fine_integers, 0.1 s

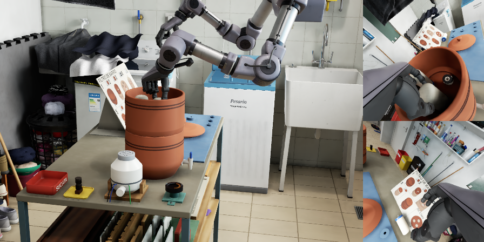R 530 -349 385, 0 0 -100, 94 35 0, 66, tips 15 6 125, 24 87 126, 5 87 126, -11 40 66, -27 38 59. L 516 347 291, 1 2 -100, -63 77 1, 28, tips 17 -15 124, 23 -71 125, 5 -45 63, -12 -43 56, -28 -40 51. Base. Camera 344 2094 754, 5 -96 -29, -100 -5 2
53041,-34887,38488,-17912,-25788,-10,6618,1538,630,12459,2419,8748,12550,500,8748,12569,-1130,4004,6596,-2705,3761,5931,51586,34739,29138,-10526,29429,199,2768,1659,-1525,12442,2267,-7136,12514,500,-4451,6295,-1175,-4263,5580,-2779,-4038,5078,0,0,0

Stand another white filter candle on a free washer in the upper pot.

53037,-34960,38553,-17911,-25791,-7,6589,1540,584,12458,2427,8733,12551,500,8756,12569,-1133,3989,6588,-2718,3741,5918,51585,34437,29338,-4845,30824,22,1236,2125,-5650,11100,1966,-3720,11112,500,-4453,6286,-1165,-4267,5572,-2761,-4048,5079,-4,-1,1
